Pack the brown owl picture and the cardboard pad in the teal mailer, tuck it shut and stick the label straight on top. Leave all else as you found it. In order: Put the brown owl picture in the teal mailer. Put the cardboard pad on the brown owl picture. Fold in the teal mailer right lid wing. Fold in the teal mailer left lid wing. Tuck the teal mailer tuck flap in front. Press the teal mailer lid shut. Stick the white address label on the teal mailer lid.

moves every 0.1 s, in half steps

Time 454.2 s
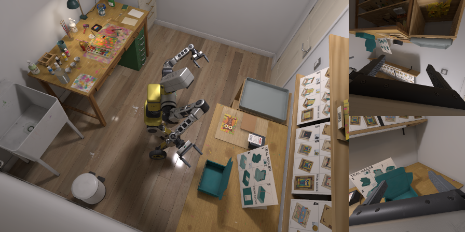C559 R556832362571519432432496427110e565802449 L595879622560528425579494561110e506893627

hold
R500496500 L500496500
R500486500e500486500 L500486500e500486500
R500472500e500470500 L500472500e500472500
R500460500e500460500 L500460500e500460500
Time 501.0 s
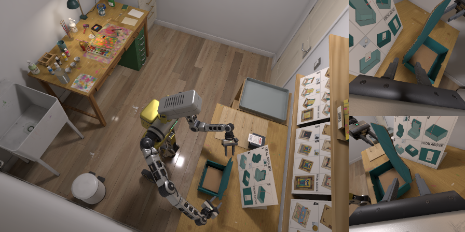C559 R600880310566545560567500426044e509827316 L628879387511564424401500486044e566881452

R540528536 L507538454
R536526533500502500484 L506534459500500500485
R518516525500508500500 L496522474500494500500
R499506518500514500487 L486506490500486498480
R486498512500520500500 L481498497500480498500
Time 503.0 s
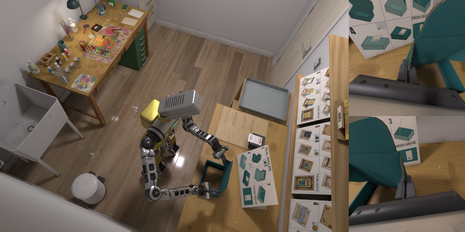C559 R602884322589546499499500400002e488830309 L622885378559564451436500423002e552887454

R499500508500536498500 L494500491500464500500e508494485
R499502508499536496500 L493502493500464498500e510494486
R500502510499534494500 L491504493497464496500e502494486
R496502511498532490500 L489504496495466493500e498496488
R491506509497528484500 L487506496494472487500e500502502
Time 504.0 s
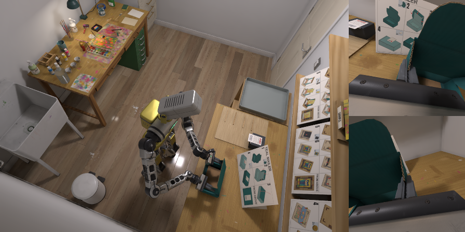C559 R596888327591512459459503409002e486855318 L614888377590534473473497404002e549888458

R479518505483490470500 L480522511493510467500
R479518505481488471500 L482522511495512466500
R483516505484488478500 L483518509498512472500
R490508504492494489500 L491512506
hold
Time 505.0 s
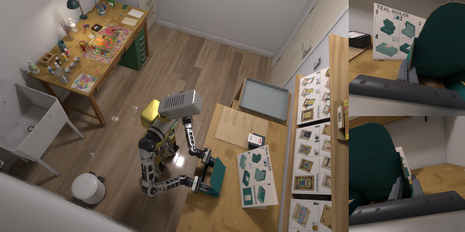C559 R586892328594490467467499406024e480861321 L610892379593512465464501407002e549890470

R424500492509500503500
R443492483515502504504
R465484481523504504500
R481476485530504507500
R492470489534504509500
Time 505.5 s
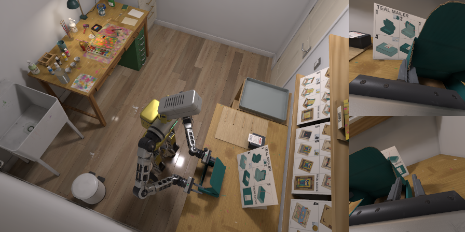C559 R575888324593502464464516408028e467854317 L610892379593512465464501407002e549890470

R494470491534506509505
R495470493536506510500
R497468492536504510503
R497468494536504510500
R497470494536506510503
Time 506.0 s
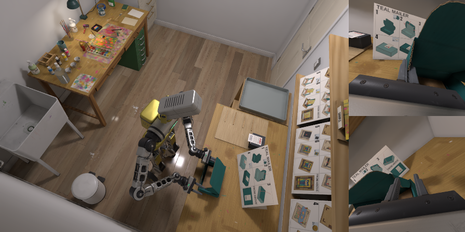C559 R574880323590523464457542420039e463845313 L610892379593512465464501407002e549890470

R497470494536506508500
R498470498536506508503
R503466504536508510500
R508464509534512509503
R513462516534514509500
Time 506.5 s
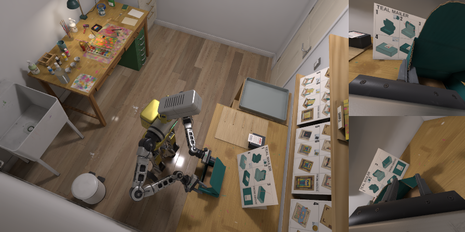C559 R574871323585541467447561441045e463837310 L610892379593512465464501407002e549890470

R516462522534516509503
R518460523534518509500e547484490
R518460525532518509503
R519460527532516509500
R519460527532518509503
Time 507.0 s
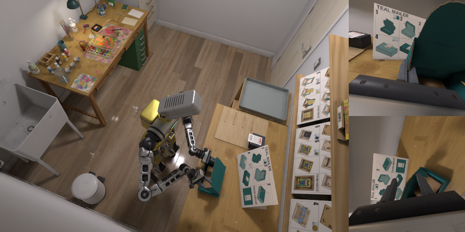C559 R579859330576558469435570471054e475833308 L610892379593512465464501407002e549890470

R518458525532518509500
R523462529532518507500
R532472533532518507500
R545484541530520507500
R561500549528520508500
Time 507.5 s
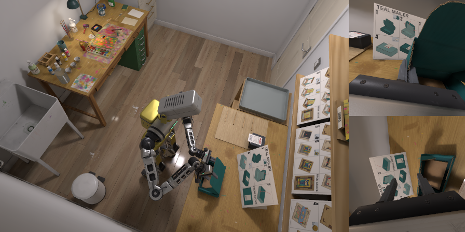C559 R588852340566571475427569504054e493831310 L610892379593512465464501407002e549890470

R574512555526522508503
R581520560524522508500
R574524559521520507500
R531532544513512504500
R485538523
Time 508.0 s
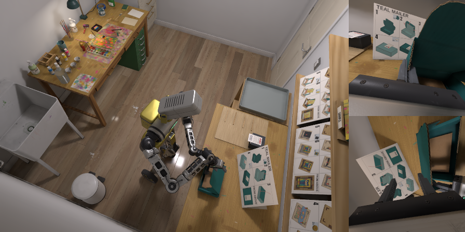C559 R602859354557579478426561527057e517834322 L610892379593512465464501407002e549890470

R463544512
R465546510
R475554508
R486566504
R502568500502498502497
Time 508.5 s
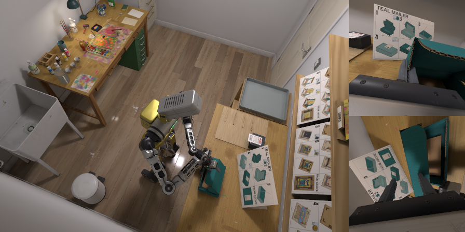C559 R596871356558579479426562527056e511841321 L610892379593511464464501407002e549890470

R513562494503496504488 L502502500501500504500
R519552493501494504500e501510506
R523544492501494504490
R519538491501496506500
R517528493501496506490
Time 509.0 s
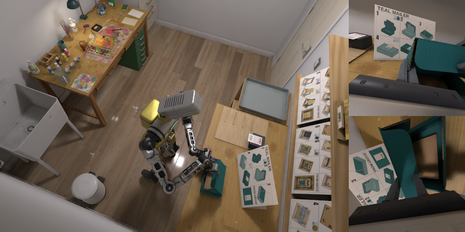C559 R600881354555581482423558525025e511844322 L611892380593511466465503406002e549890470

R515512494
R510508496
R508504497
hold
R506502497500500500497
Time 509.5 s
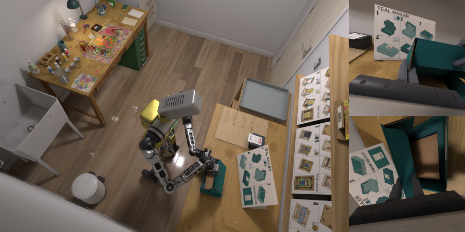C559 R601882354554582483422557524022e512844323 L611892379593511466465503406002e549890469

hold
hold
L498502498496494503522
L492502503496486503500
L467498522e481504507
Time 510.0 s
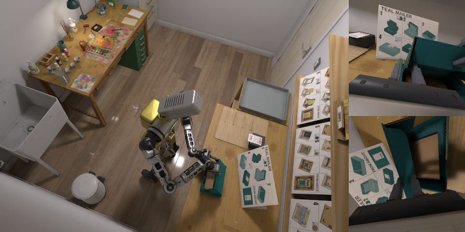C559 R602882354554582483421557524022e512844323 L609892380595512472471502404024e547890467

L446492543500498502500e484506541
L457494558506502499500e491504560
R498504500500500498500 L485496559514504498500e500498563
R484518499497500492500 L520500560521504495500e518494562
R466534503496498486500 L543502556529506493500
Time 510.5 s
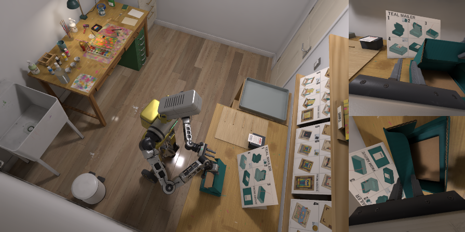C559 R599884355558580483424560523022e511845322 L605891395594513470468514406024e546890481

R459548507496496486500 L558506547533508493500
R461552506496498490500 L564506542535510492500
R464554506497500494500 L564506542535510492500
R468554505497500496500 L564506542535508492500
R474552504 L564506542533508493500e552468544
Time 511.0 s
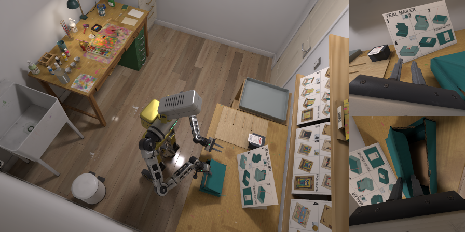C559 R590896357564574482429567521023e500853321 L621893407593517467463545419024e558885495

R478550502 L564506542534510495503
R480536501502500514500 L562506545536510494500
R480522503507500529514 L562506543535510492500
R483510505510500535500 L564508542535508492500
R485506505509500533512 L564506544535508492500
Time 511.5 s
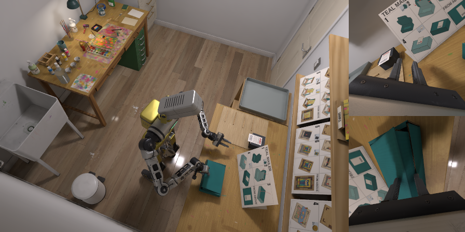C559 R585903358549586486417551524049e501854322 L639894418591522465460571442027e570875506

R488504504505500521500 L562506545536510494500
L562506545536510494500
L562508545535508492500e534452525
L562508545535510492500
L562506545536510494500
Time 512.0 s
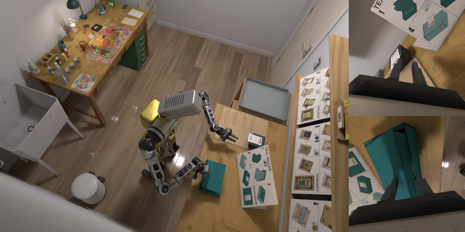C559 R584902358544589487414545524050e503852322 L656896431590528465462588472027e579862513

L562506545534510495503
L562506543533508493500
L562506545535508492500
L562506545535510492500
L557506541534510495500
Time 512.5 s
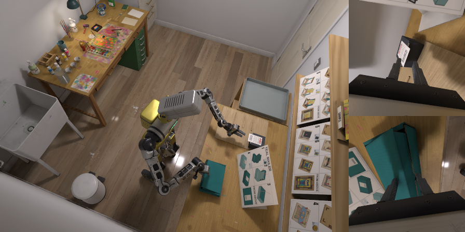C559 R584902358544589487414545524050e503852322 L672898443589533467467594505030e585854516

L535504527520506497500
hold
L500500500502500500500
hold
hold
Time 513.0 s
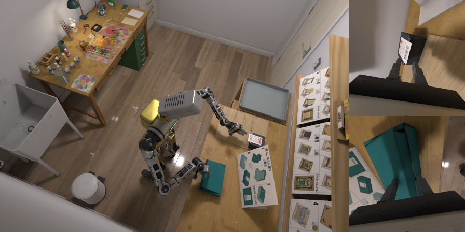C559 R584902358544589487414545524050e503852322 L675898445588534468468594512030e586852516

R495514505500500498500
R491528508499502494500
R491534509499502494500
R495530507499500494500
R497530505499500494500
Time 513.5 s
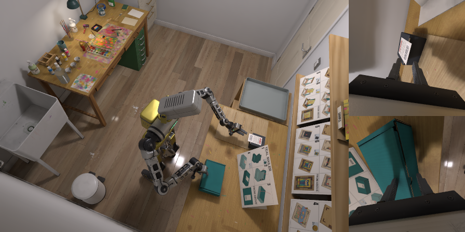C559 R583909360548587486417550525050e500856323 L675898445588534468468594512030e586852516

R496526503499500496500
R498518502
hold
hold
R499472494497496494500 L515508492
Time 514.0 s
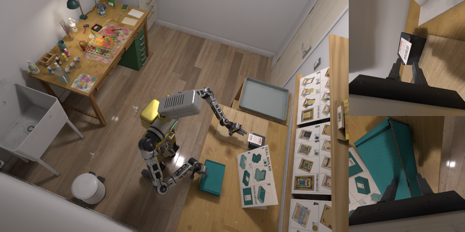C559 R582911360550585485418552524049e499857324 L675898445588534468468594512030e586852515

R500438486496492488491e486470474 L528512485
R508426472498488486500 L532510483
R510440460498480490490 L530510483500500500497
R514456447499472494500 L530510483
R516466437501468496490 L528510483
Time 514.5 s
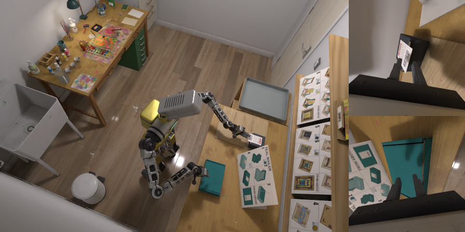C559 R585895350560580494420560508020e492848315 L684901440588534468468594512027e589856508

R518470432501468496500 L517506489
R518470432499468496490 L505504495500500500473
R516470435499466496500 L500500502
R516470433501466496489 L500496502
R518472432501466496500 L500492502
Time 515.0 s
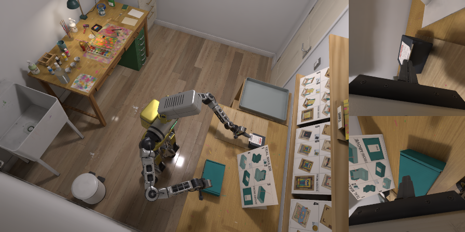C559 R589887331561578513424563485000e485837310 L686900439589533468469594511000e590857505

R514474439499468496500 L498470502
R508482464499480496500 L492446503
L485438506
R500500500 L473436510
L467440511
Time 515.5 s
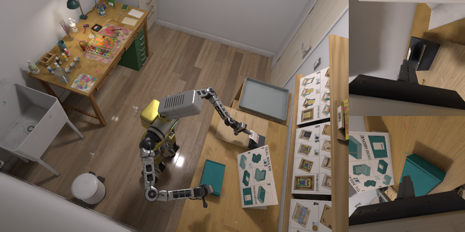C559 R591884325561577520427564476000e485835309 L681886441588534468468594512000e591848512

L479460507
hold
hold
L500500498
hold
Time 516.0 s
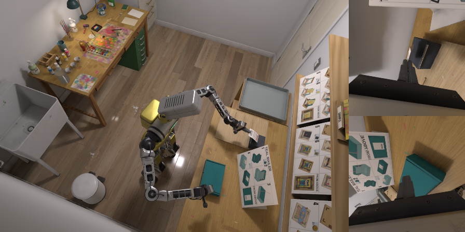C559 R591884325561577520427564476000e485835309 L679882441588534468468594512000e590845516

L491500497
L457502485e497494509
L418500471
L401498463
L399500462
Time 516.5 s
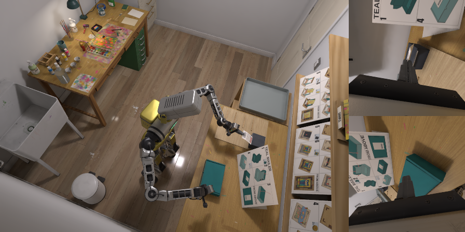C559 R591884325561577520427564476000e485835309 L662882435588534468468594512000e589845518

L400502459
L403502453
L412502443
L420504432500498500500
L427506423
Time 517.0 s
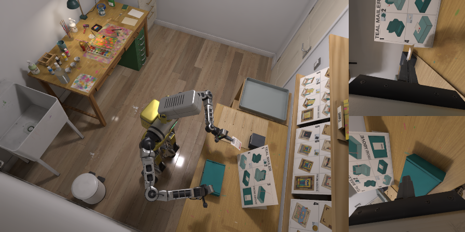C559 R591884325561577520427564476000e485835309 L638883420589534469468594511000e588855511

L434506415e501560417
L437504411500498500500e499554407
L437504411
L435506411500498500500
L437506411
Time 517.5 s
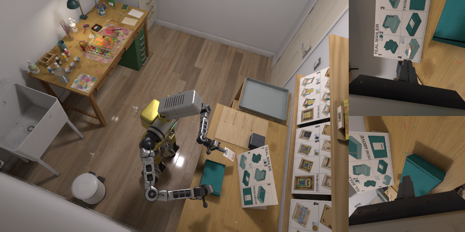C559 R591884325561577520427564476000e485835309 L621884396589534470468594511000e586871486

L437504411500498500500
L437506411e472522399
L435506411e468514400
L437506413500498500500e462510403
L437506413e456504404
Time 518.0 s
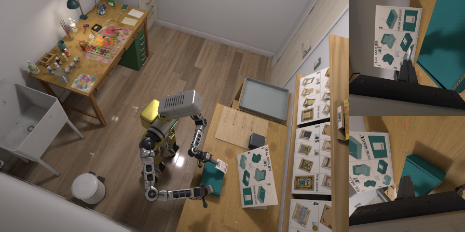C559 R591884325561577520427564476000e485835309 L604886372590534472468594510000e577877458

L437504411e453498406
L435504411e447490407
L440504418500498500500
L462504449
hold
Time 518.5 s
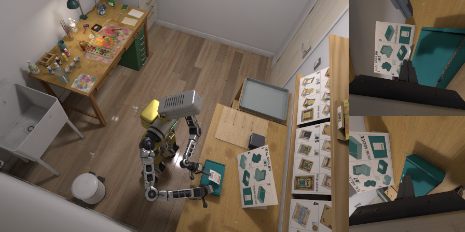C559 R591884325561577520427564476000e485835309 L590887353590534474468594510000e564874436

hold
L502500502
hold
hold
hold
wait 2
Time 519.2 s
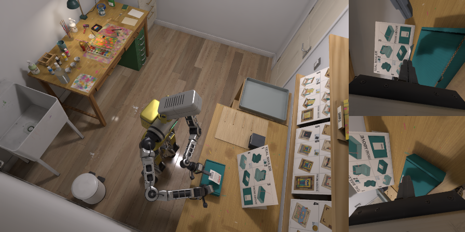C559 R591884325561577520427564476000e485835309 L590887353590534473468594510000e564874436

R518514523 L502522500
R538526547 L502542500
R548534557 L498550502497500496500
R547532553 L492544501497502494500
R545532554 L488538502497502492500
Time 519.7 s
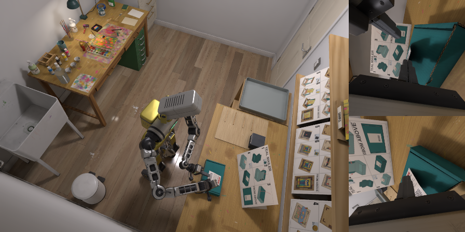C559 R601892337561577520427564476000e496839313 L590897354591531472471595509000e561876438

R545530554e552514524 L488536504496500488500
R545532556 L488534504496500486500
R542530550 L488530504496500486500
R525536532 L492518503
R509538509
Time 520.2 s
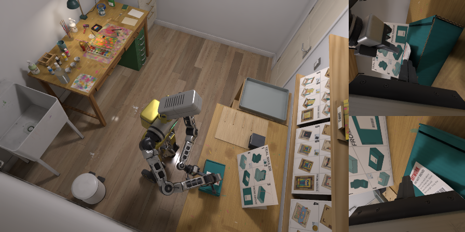C559 R610901349561577520427564476000e508844320 L587904355594521471480598506000e557878438

R502538498
R502536500 L500498500500500500512
R500522500 L500494500
R500510500 L498490500
L498492498
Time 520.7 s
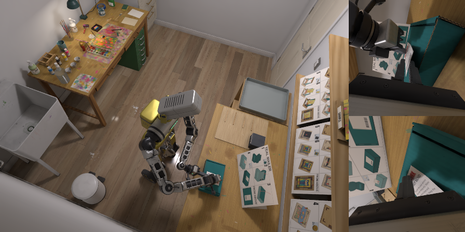C559 R611906348562576520428565476000e509847322 L587902355594521472480598506012e558878438

L494498501
L476500512
L459502525503500504500
L450502530
L454506528503502506500e493512517
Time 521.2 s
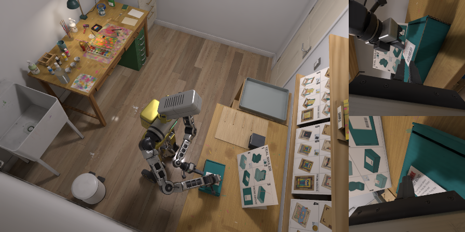C559 R611906348562576520428565476000e509847322 L578903360593523471478597507012e555880441

L479522522504510512500
L505538515507518519500
L518546513509522521500
R496508501 L516542510507520521500
R477510508 L509526507504512514500
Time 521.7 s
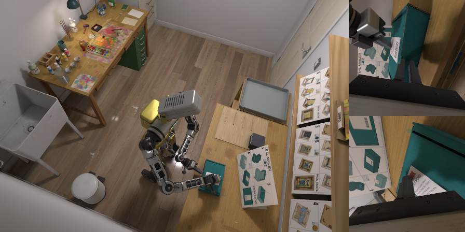C559 R611905348562576520428565476000e508847322 L579912363582540459464592517012e562882451

R456510513
R440512518
R438512518 L504502499500500500500
R438512518
R438512518
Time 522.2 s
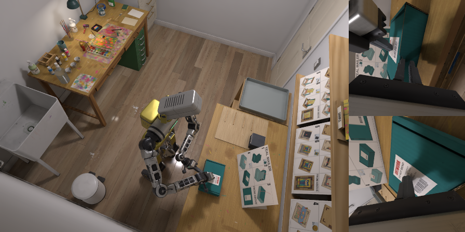C559 R597906352562576520428565476000e498848317 L579912364581540458464591518012e562883453

R440512520
R442510519
R459510513e476496492
hold
L504500497
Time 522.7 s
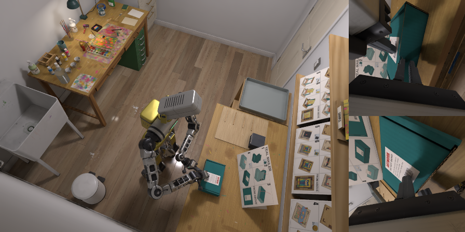C559 R589906355562576520428565476000e491847315 L579912364582540459464591518012e562883453

hold
R494504501
R498482500
R499458496 L502498502500498500506
R495440483 L495484521502488502500
R485442470500500502513 L489466542503480504514
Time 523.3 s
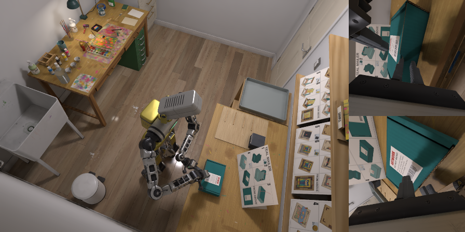C559 R588899354561577520427564476000e490843313 L579911366583541462463591517018e562883453

R481444460 L498456553503484506500
R483448456500500500516 L517454556506492509511
R484450454 L537452557508504515500e549490551
R484452452500500500516 L552450557509512519510e565482563
R486452450 L560448555509516519500e566476568
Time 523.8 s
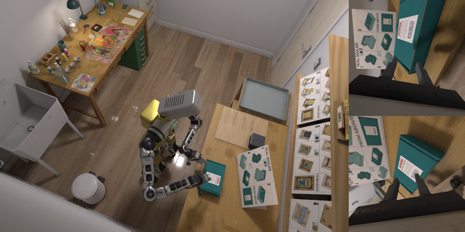C559 R583884342561577520427564476044e481834309 L585898381579552467452585521049e570882464

R486452450500500500516 L560448555509518521511e562470571
R486452448 L560446555509518521500e558462572
R486456452 L555450552509516519500e551460565
R491474471 L534470533504510512500
L510490511501504504500
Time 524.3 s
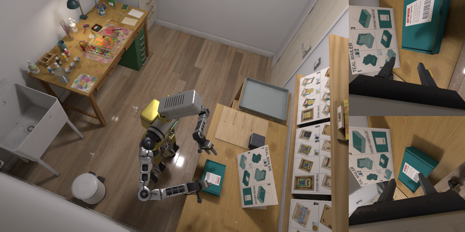C559 R580873330561577520427564476060e475829307 L599886394563567460443574535060e584873481

hold
R502500500
hold
hold
hold
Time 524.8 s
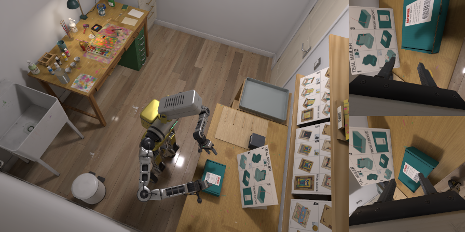C559 R580873330561577520427564476060e475829307 L599886394563567460443574535060e584873481

hold
hold
hold
hold
hold
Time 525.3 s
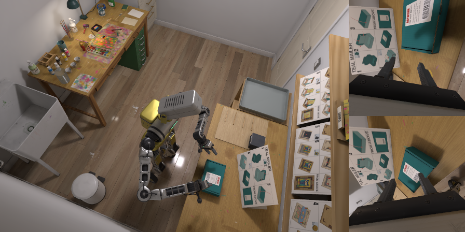C559 R580873330561577520427564476060e475829307 L598886394563567460443574535060e584873481

done
